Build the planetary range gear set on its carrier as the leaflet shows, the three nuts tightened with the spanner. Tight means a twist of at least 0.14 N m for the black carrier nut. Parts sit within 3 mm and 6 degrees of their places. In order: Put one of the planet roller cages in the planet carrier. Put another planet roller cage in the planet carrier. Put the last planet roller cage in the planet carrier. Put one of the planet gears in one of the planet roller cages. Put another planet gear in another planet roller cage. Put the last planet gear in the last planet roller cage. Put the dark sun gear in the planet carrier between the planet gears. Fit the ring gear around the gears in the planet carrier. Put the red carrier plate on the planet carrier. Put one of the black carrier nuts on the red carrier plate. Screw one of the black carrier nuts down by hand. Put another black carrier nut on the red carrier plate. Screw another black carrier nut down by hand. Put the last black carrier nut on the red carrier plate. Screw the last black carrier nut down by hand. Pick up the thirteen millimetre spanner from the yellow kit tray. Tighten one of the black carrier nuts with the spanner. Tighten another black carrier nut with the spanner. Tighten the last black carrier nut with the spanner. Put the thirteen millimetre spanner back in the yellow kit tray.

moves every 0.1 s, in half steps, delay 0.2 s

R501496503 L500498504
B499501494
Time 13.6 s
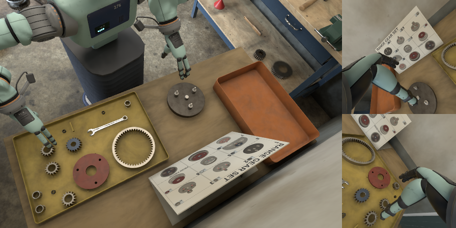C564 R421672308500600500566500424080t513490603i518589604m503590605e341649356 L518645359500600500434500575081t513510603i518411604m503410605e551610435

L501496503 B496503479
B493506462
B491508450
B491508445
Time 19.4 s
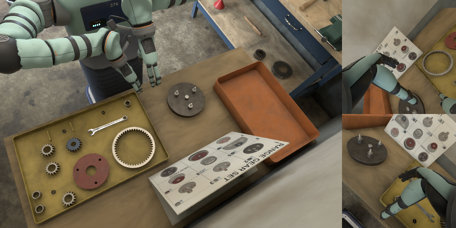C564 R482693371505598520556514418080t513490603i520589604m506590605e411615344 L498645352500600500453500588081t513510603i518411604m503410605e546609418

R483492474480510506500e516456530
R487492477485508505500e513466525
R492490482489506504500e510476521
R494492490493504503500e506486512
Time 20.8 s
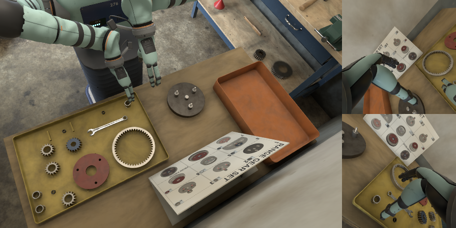C564 R477691362500600500547500412080t513490603i520589604m506590605e415602353 L498645352500600500453500588081t513510603i518411604m503410605e546609418

R500500502i500499501 L501498504
R500510502t500506501i500491501m500494500 L515506514500504500500
R500522502t500511501i500486501m500488500 L534518524500510500500
R502534502t500512501m500488500 L559532538500516500500
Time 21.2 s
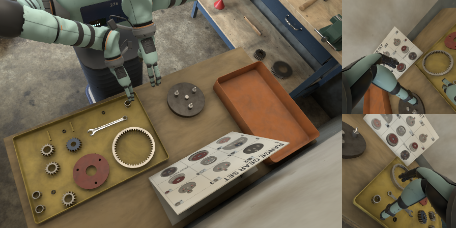C564 R477692362500600500547500412080t513491604i520586605m506588605e416603352 L499646353500600500454500589081t513510603i518411604m503410605e548610419

R502536500t500512500i500490499m500488500 L579542551500520500500
R502528502t500511500i500489500m500488500 L590546557500522500500
R499520504t500511500i500495500m500489500 L591548560500522500500
Rt500505500i500495500m500495500 L591550560502522500500
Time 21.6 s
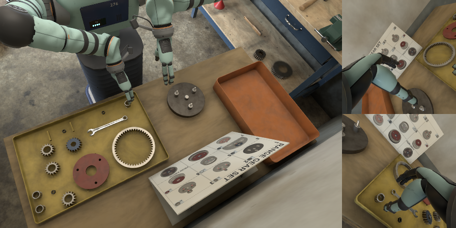C564 R478700362500600500547500412052t513506605i520570605m506572605e420608350 L515655363500600499467501594081t513510603i518411604m503410605e564621433

R498500502t500504500m500497500 L589550559502524500500
Rt500504500i500497500m500498500 L589550559500524500500
Rt501516497i500492499m500491498 L591548560500524498500
Rt500501500i500499500m500499500 L593542560502524498500
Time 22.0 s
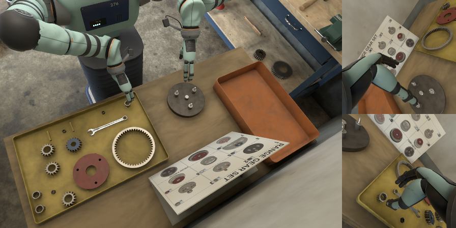C564 R478701362500600500547500412040t513513605i520565605m505566605e421609350 L536667376499600499484501599081t513510603i518411604m503410605e575633460

Ri500502500 L595534561502524500500
L595524561500526500500
L596518563500526498500
L598514563500526498500
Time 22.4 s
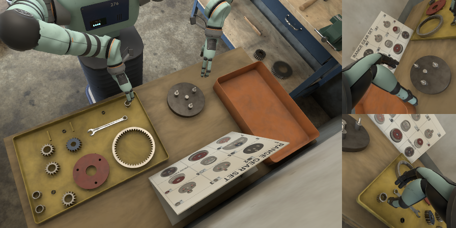C564 R478701362500600500547500412037t513515605i520565605m506564605e421609349 L557676389499600499503501600081t513510603i518411604m503410605e572632485

Rt500499500 L599514561500526498500
L597514561500526498500
L591514560500526498500
L578512553500522498500
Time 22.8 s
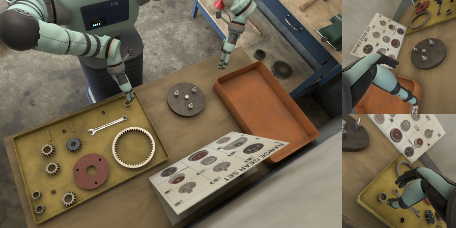C564 R478701362500600500547500412038t513514605i520565605m506565605e421609349 L580679403499600499523501597081t513510603i518411604m503410605e567627495

L562510543502518498500
L542506530502512498500
L527502518500508498500
L512498509
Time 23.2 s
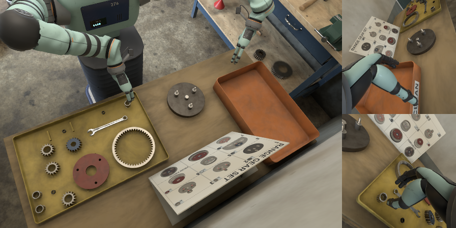C564 R478701362500600500547500412038t513514605i520565605m506565605e421609349 L595682413499600499535501593081t513510603i518411604m503410605e568628495

hold
hold
L496496501
hold
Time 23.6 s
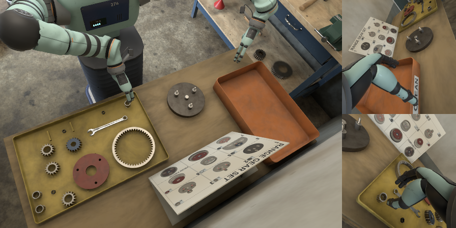C564 R478701362500600500547500412038t513514605i520565605m506565605e421609349 L597683414500600499537501593081t513510603i518411604m503410605e568629495

hold
L496496501
R496498499 L493494503
hold
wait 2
